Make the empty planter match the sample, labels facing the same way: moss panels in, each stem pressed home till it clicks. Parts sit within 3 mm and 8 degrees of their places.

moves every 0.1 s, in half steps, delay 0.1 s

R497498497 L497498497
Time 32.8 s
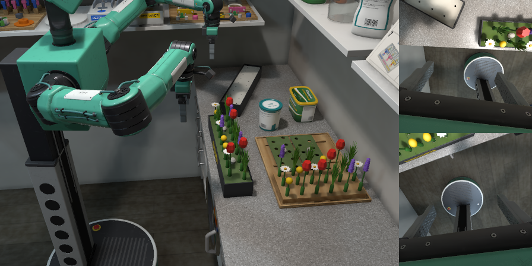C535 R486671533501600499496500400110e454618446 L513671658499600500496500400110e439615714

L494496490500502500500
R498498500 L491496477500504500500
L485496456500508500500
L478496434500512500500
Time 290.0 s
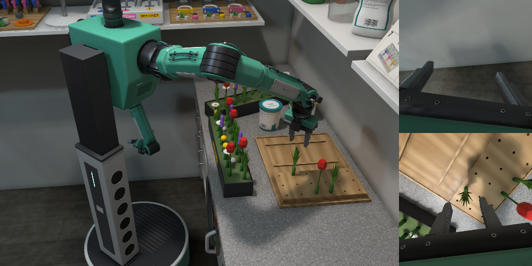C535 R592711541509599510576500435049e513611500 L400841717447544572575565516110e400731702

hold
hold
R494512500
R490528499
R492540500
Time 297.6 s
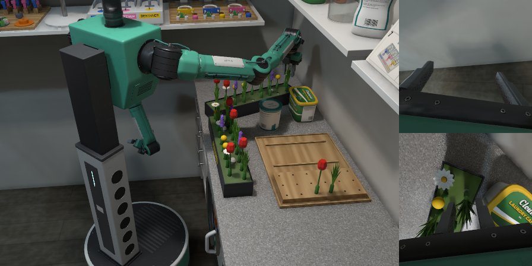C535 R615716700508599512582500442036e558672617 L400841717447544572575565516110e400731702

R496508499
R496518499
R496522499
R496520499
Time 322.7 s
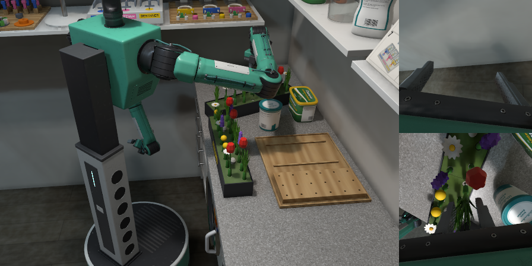C535 R568709678500600501582500442036e564672587 L400841717447544572575565516110e400731702

R494520500
R496518499
R496516499
R496520499
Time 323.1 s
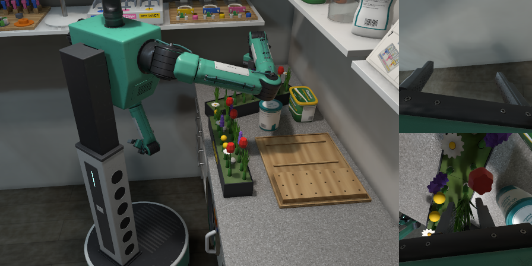C535 R567714679500600501582500442036e564674586 L400841717447544572575565516110e400731702

R496526501
R496528499
R496524499
R496520499
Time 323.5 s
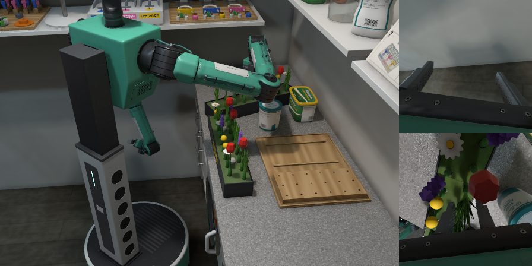C535 R567719679500600501582500442036e563676586 L400841717447544572575565516110e400731702

hold
hold
R496506499
R496496499
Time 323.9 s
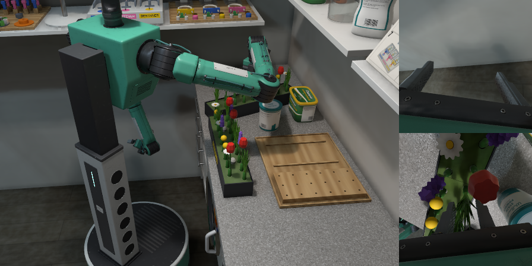C535 R567719679501600501582500442036e563676586 L400841717447544572575565516110e400731702

R496494499
hold
hold
R494492500498500499511
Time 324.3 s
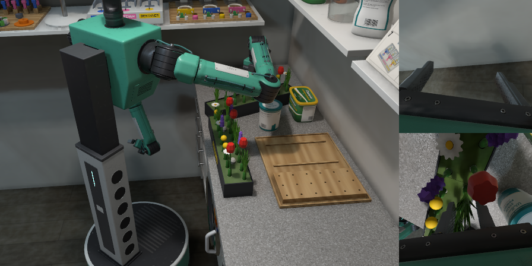C535 R567719679500600501582501442036e563676586 L400841717447544572575565515110e400731702

hold
hold
hold
hold
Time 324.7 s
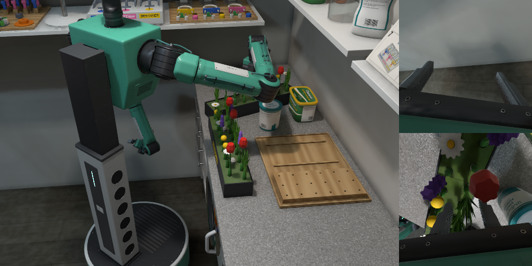C535 R567719679500600500582500442047e563676586 L400841717447544572575565516110e400731702

R498486499
R498468499e505482506
R496442499
R496424499
